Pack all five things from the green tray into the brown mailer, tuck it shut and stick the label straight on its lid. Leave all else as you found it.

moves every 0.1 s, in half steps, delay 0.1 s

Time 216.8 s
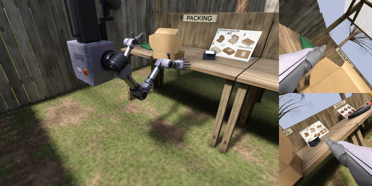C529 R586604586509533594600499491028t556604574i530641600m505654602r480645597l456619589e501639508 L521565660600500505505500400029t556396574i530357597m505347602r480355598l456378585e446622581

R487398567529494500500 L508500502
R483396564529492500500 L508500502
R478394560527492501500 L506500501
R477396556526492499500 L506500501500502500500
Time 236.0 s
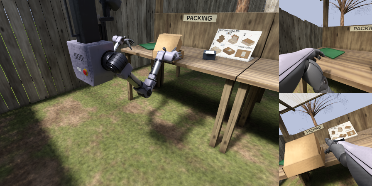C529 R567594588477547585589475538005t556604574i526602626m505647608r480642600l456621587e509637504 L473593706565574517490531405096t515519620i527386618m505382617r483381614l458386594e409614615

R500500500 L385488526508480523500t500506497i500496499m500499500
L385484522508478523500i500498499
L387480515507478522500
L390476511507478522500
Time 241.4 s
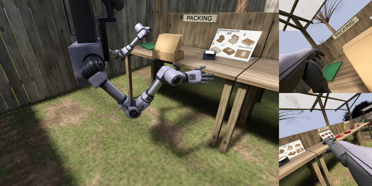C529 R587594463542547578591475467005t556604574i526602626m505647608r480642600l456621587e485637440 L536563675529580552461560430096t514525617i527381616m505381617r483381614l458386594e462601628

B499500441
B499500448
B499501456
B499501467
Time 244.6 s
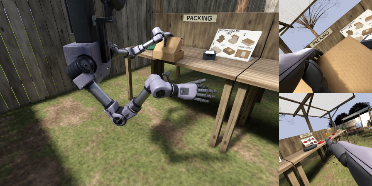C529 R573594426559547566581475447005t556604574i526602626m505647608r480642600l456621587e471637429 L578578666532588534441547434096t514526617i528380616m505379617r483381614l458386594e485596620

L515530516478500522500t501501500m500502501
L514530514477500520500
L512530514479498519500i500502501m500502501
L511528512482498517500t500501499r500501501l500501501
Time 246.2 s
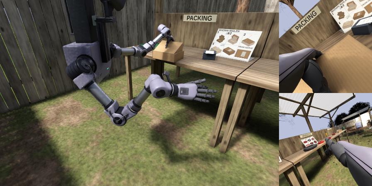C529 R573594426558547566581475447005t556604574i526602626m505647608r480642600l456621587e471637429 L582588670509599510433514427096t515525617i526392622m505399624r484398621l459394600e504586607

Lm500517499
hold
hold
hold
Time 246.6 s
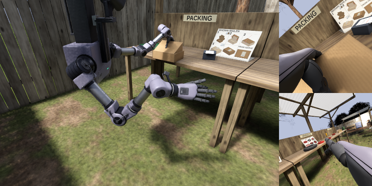C529 R573594426558547566581475447005t556604574i526602626m505647608r480642600l456621587e471637429 L582588670509599510433514427096t515525617i526393623m505408624r485404622l459394600e504586607

hold
L501510502497500502500
L502518503493500507500
L503524505489500509500
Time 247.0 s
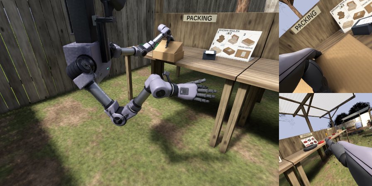C529 R573594426559547566581475447005t556604574i526602626m505647608r480642600l456621587e471637429 L582589670508599508433511427096t515526617i526393623m505410623r485405622l459394600e506583606

L503526505488498511500
L503524505488498511500
L501522502491500508500
L500514500
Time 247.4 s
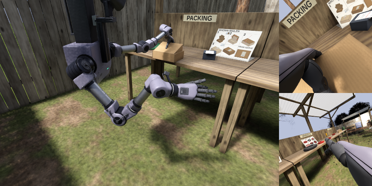C529 R574594426559547566581475447005t556604574i526602626m505647608r480642600l456621587e471637429 L583592671499600498433498426096t515526617i526393623m505410623r485405622l459394600e510570602

L500508500501500502500m500503503
Lm500507504
hold
Lm500511502
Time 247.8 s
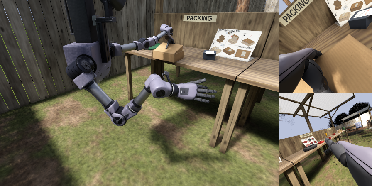C529 R573594426558547566581475447005t556604574i526602626m505647608r480642600l456621587e471637429 L583593671498600498432497426096t515526617i526393623m505409627r485405622l459394600e511568602

Lt500499500m500497502r499492499l499496497
Lt500499500i501491497m500482498r498483496l498493495
Lt500500501m500482498r498483496
Li501492496m500482496r499487496
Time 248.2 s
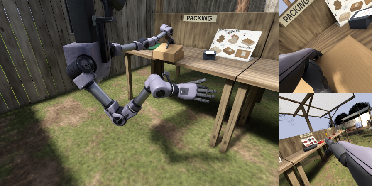C529 R573594426558547566581475447005t556604574i526602626m505647608r480642600l456621587e471637428 L583594671498600498432497426096t514526616i527388621m505397627r484392620l458388596e511569602

Li501494497m500483495r499492497
Lm500488497r499494498
Li500498499
hold
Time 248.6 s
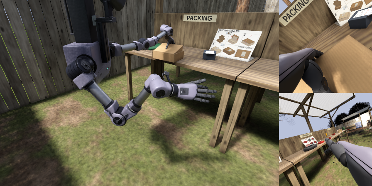C529 R573594426558547566581475447005t556604574i526602626m505647608r480642600l456621587e471637428 L583594671498600498432497426096t514526617i527380618m505377623r483380616l458387595e511569602

hold
hold
L499500503509498492500
L498498501516500485500
L499496498523500480500
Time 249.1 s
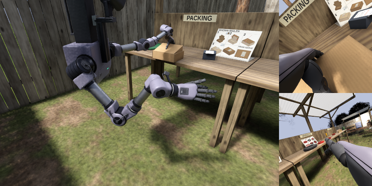C529 R574594426558547566581475447005t556604574i526602626m505647608r480642600l456621587e471637429 L583593671501600502433502426096t514527616i527380618m505377623r482380616l458387595e508578604

L501494497528500477500
L505480504528502474500
L513466513527502475500
L526458528527500475500
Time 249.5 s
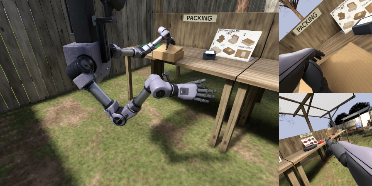C529 R573595426558547566581475447005t556604574i526602626m505647608r480642600l456621587e471637428 L584590672517597519434525429096t515527617i527380618m505377623r482380616l458387595e500592609

L537460541525500476500
L540474543521500481500
L537488541518500483500m500500499
L524508525514500488500
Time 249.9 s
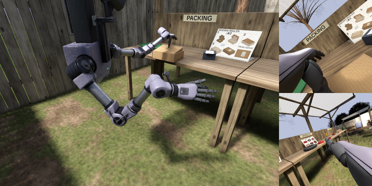C529 R573594426559547566581475447005t556604574i526602626m505647608r480642600l456621587e471637429 L592583680531589534440546435096t515525617i527380618m505377623r482380616l458387595e504588607

L508526512507500493500
L503538505504500495500
L501532504
L501506502503500498500
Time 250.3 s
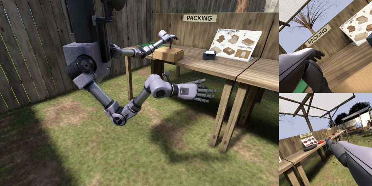C529 R573594426558547566581475447005t556604574i526602626m505647608r480642600l456621587e471637429 L594587683535586538442552437096t515526617i527380618m505377622r482380616l458387595e502592608

L500476500
L500456500
L500454500
L500472500
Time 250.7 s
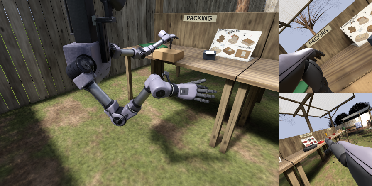C529 R573594426558547566581475447005t556604574i526602626m505647608r480642600l456621587e471637429 L594582683536585539442553438096t515525617i527380618m505377622r482380616l458387595e503589607

L500490500
hold
hold
hold
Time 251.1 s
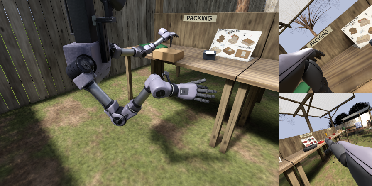C529 R573594426558547566581475447005t556604574i526602626m505647608r480642600l456621587e471637429 L595580683536585539442553438096t515525617i527380618m505377622r482380616l458387595e504588607

Lt500499500i500502501r500502501
Lt500495502i499507503m500505501r502523506l502508505
Lt500490505i499511506m500511503r506562494l508537512
Lt500488505i499510505m500514503r506573463l514567493
Lm500511502r503548449l512562462
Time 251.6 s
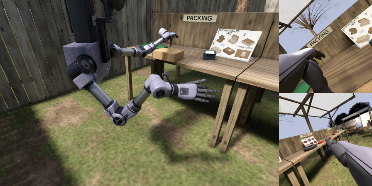C529 R573594426558547566581475447005t556604574i526602626m505647608r480642600l456621587e471637429 L595580683536585539442553438096t515518621i527389622m505385624r487429617l464414607e504588607

Li500504502r501516460l506533455
hold
Lr500501494
Ll500500497
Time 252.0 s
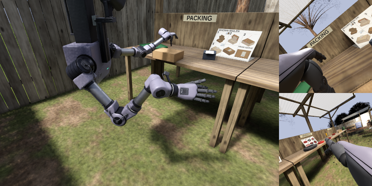C529 R573594426558547566581475447005t556604574i526602626m505647608r480642600l456621587e471637429 L595580683536585539442553438096t515512623i526395625m505393625r489460568l473463561e504588607

hold
Lr500500499
hold
L496500505502498499500t500493502i500502501m500502500
L480496520502494496500t500490502i499506501m500506500
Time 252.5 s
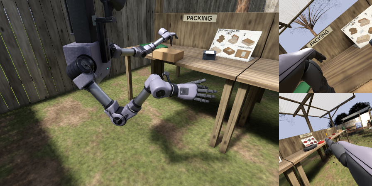C529 R573594426558547566581475447005t556604574i526602626m505647608r480642600l456621587e471637429 L594580684536585539443553438096t515510623i526396625m505394625r489460566l473463560e504588607

L460494541503490491500t500487501i499509500m500509500
L440492561504486485500t500489500i499509500m500510500
L431490573508482483500t500491499i499509499m500510500
L424488577509480482500t500491500i499510500m500510500
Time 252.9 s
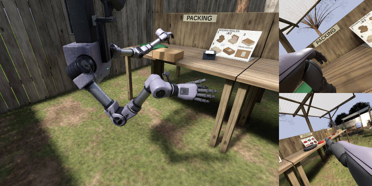C529 R573594426558547566581475447005t556604574i526602626m505647608r480642600l456621587e471637428 L583578696539579546455561434073t515495624i525409625m505406625r489460566l473463559e493591616

L426488576508480480500t500490500i499510500m500511500
L427488578507480481500t500490500i499510500m500511500
L425488579507480481500t500489500i499510500m500511500
L427488578508480480500t500491500i499511500m500511500
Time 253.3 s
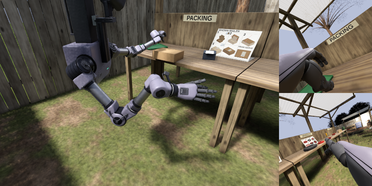C529 R573594426558547566581475447005t556604574i526602626m505647608r480642600l456621587e471637428 L567575713542571556475569432047t515483624i523422625m505420625r489460566l473463559e479590626

L432488571508482483500t500491500i499511500m500511500
L446492555506486487500t500492500i500505500m500510500
L464496536503490491500t500497500i500505500m500505500
L484498515i500501500
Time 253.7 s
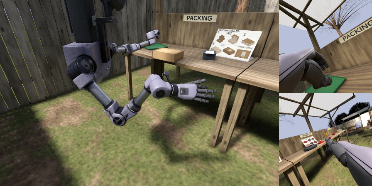C529 R573594426558547566581475447005t556604574i526602626m505647608r480642600l456621587e471637428 L556573726543564564489574434026t515473625i522432626m505432625r489460566l473463559e471586631

Lt500492498i500506499m500504499r500500499l500500499
L500500500t500499500i500502500m500502500r500499500l500499500
Lt500496499i500503499m500503499
Lt500502500i500499500m500500501r500500501l500500501 B501499499
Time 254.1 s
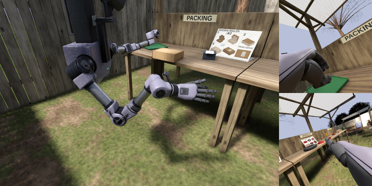C529 R573594426558547566581475447005t556604574i526602626m505647608r480642600l456621587e471637429 L555572727543563564490574434020t515470624i522436625m505435625r489460566l473462559e471585631

Lt500502500 B508495495
B520487488
Lt500501501 B533478480
Lm500500499 B542472474
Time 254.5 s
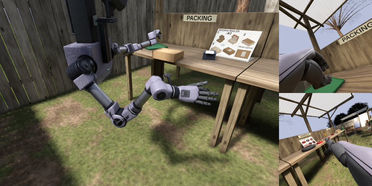C529 R577595415561547564579475444005t556604574i526602626m505647608r480642600l456621587e475637421 L569572717545563563487574434022t515472624i522435625m505435626r489460566l473462560e482585623

B547469472
B546469472
B541472475
B531479480
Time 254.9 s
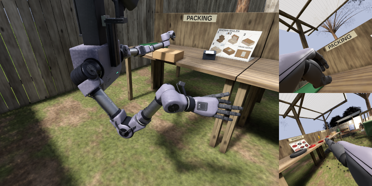C529 R587594385566547559574475438005t556604574i526602626m505647608r480642600l456621587e485637400 L603573686550564559482574435022t515472625i522435625m505435625r489460566l473462560e508585601

B519488488
B509495495
B510496494
B523491487
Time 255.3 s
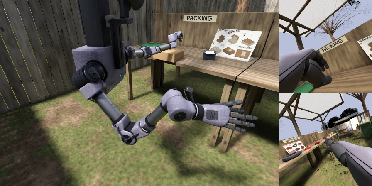C529 R588595376567547558572475436005t556604574i526602626m505647608r480642600l456621587e488637393 L613572677551563558480574436022t515472625i522435625m505435625r489460566l473462560e517585593

B538483478
B548478473
B552476471
B549478473
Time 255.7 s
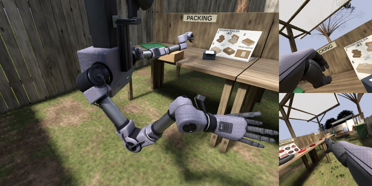C529 R597594351572547552567474431005t556604574i526602626m505647608r480642600l456621587e497637376 L644573649556564553476574437022t515472625i522435625m505435625r489460566l473462560e540585574

B543481476
B530487483
B517493491
hold
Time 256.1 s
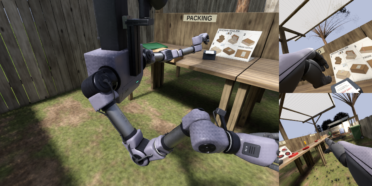C529 R602594332574547548563474427005t556604574i526602626m505647608r480642600l456621587e503637363 L665573627558564550473574439022t515472625i522435625m505435625r489460566l473462560e557585558

hold
hold
hold
hold
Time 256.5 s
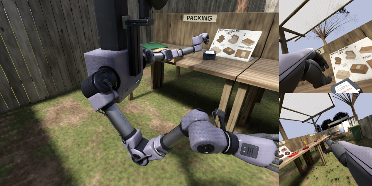C529 R601595334574547548564475427005t556604574i526602626m505647608r480642600l456621587e503637364 L663572629558564551472574439022t515472625i522435625m505435625r489460566l473462560e557585559

hold
hold
hold
hold
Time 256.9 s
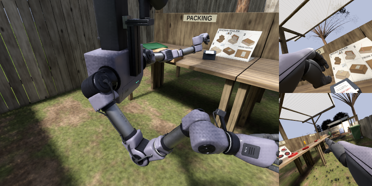C529 R601595334574547548564475427005t556604574i526602626m505647608r480642600l456621587e503637364 L663573629558564551472574439022t515472625i522435625m505435625r489460566l473462560e557585559

hold
R500504500 L500504500
R500518500e500518500 L500518500e500518500
R500534500e500536500 L500534500e500536500
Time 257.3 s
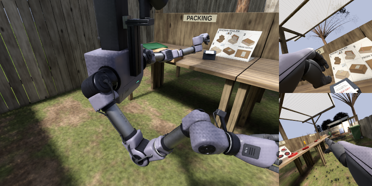C529 R601596334574547548564475427005t556604574i526602626m505647608r480642600l456621587e503638364 L664574629558563551472574439022t515472625i522435625m505435625r489460566l473462560e557586559

R500548500e499546502 L500548500e499544502
R500550500e495544503 L497550500e493540505
R500548500e496544502 L500548500e495540503
R499542502e500542500 L500542500e500542500
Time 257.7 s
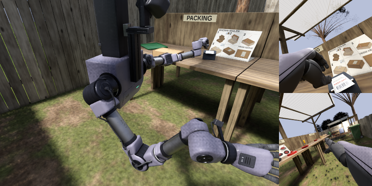C529 R601607334574547548564475427005t556604574i526602626m505647608r480642600l456621587e502648364 L664585629558564551472574439022t515472625i522435625m505435625r489460566l473462560e556596559

R500538500e500540500 L500538500e500540500
R501540498e500542500 L500540500e500542500
R500534500e504538498 L500534500e504542498
R500518500e508528497 L500520500e507532495
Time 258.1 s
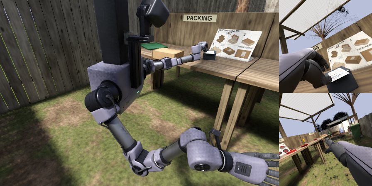C529 R601615334574547548564475427005t556604574i526602626m505647608r480642600l456621587e503657364 L664593629558564551472574439022t515472625i522435625m505435625r489460566l473462560e556605559

R500506500
hold
hold
hold
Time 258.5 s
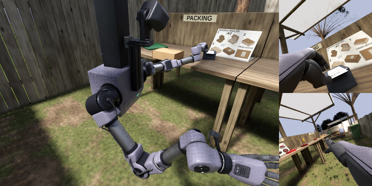C529 R601616334574547548564475427005t556604574i526602626m505647608r480642600l456621587e503658363 L664594629558564551472574439022t515472625i522435625m505435625r489460566l473462560e557607559

hold
L505510507500502497500
L511516515501504496500
L511518518502504494500
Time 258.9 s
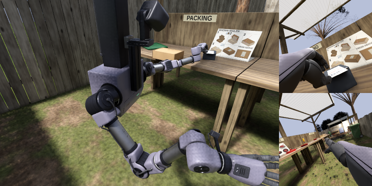C529 R601616334574547548564475427005t556604574i526602626m505647608r480642600l456621587e503658363 L665595630560563550473575439022t515472625i522435625m505435625r489460566l473462560e559608556

L512516513500504494500
L511514512500502497500
L511510509
L509510508
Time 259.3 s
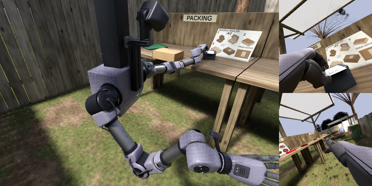C529 R601616334574547548564475427005t556604574i526602626m505647608r480642600l456621587e503658364 L667598633562561549473575440022t515472625i522435625m505435625r489460566l473462560e565608551

L509510508
L506506511501498498500
L509508508500500500500
L509510502
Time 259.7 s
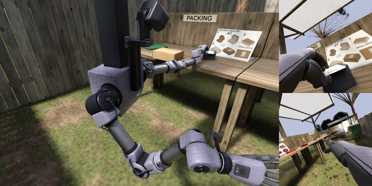C529 R601616334574547548564475427005t556604574i526602626m505647608r480642600l456621587e503658364 L669600634562561549474576440022t515472625i522435625m505435625r489460566l473462560e571602547

hold
hold
hold
hold
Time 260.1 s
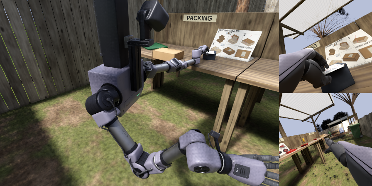C529 R601616334574547548564475427005t556604574i526602626m505647608r480642600l456621587e503658364 L670601634562561549473575440022t515472625i522435625m505435625r489460566l473462560e571601546

hold
L499498502
hold
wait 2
Lt500496499i500502500m500503500
